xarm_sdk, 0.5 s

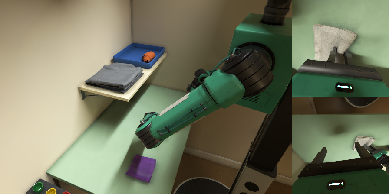R 371 -240 195, 25 8 -96, -34 94 -1, 96. L 482 5 20, 2 -37 -93, -5 93 -37, 27. Base. Camera 63 836 953, 43 -71 -56, -85 -53 2
right.set_servo_cartesian([371.4, -239.8, 194.5, -179.6, 15.5, -159.9])
right.set_gripper_position(738)
left.set_servo_cartesian([482.2, 4.9, 19.9, -158.4, -0.2, -177.0])
left.set_gripper_position(207)
base.move(0.0, 0.0, 0.0)

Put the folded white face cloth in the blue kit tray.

right.set_servo_cartesian([371.3, -239.6, 194.7, -179.5, 15.5, -159.9])
left.set_servo_cartesian([482.6, 0.1, 19.9, -152.3, 0.0, -177.1])
left.set_gripper_position(102)
